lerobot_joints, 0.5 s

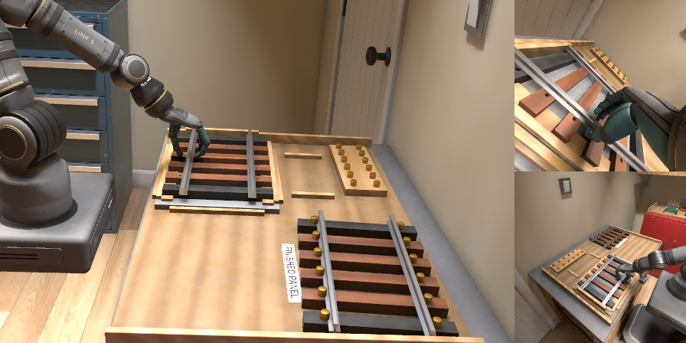R joints 19 -29 57 146 -1 16 45, 340 176 68, 8 6 -100, 100 -2 7, 26, tips 13 20 105, 17 59 106, 4 59 105. Torso joints 464. Base. Camera 406 -1036 578, 6 91 -41, 100 -4 6
{"j1.pos": 19.2, "j2.pos": -29.0, "j3.pos": 57.1, "j4.pos": 146.3, "j5.pos": -1.5, "j6.pos": 16.0, "j7.pos": 45.4, "grip.pos": 33, "thumb_x.pos": 12.8, "thumb_y.pos": 19.9, "thumb_z.pos": 104.6, "index_x.pos": 17.4, "index_y.pos": 59.0, "index_z.pos": 105.8, "middle_x.pos": 3.7, "middle_y.pos": 58.8, "middle_z.pos": 105.2, "t1.pos": 464.1, "forward.pos": 0.0, "left.pos": 0.0, "turn_left.pos": 0.0}

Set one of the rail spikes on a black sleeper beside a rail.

{"j1.pos": 13.1, "j2.pos": -30.7, "j3.pos": 49.5, "j4.pos": 144.1, "j5.pos": -0.5, "j6.pos": 21.7, "j7.pos": 42.0, "grip.pos": 33, "thumb_x.pos": 12.5, "thumb_y.pos": 19.4, "thumb_z.pos": 104.6, "index_x.pos": 17.3, "index_y.pos": 59.1, "index_z.pos": 105.7, "middle_x.pos": 3.7, "middle_y.pos": 58.7, "middle_z.pos": 105.2, "t1.pos": 464.1, "forward.pos": -0.1, "left.pos": 0.1, "turn_left.pos": 0.0}
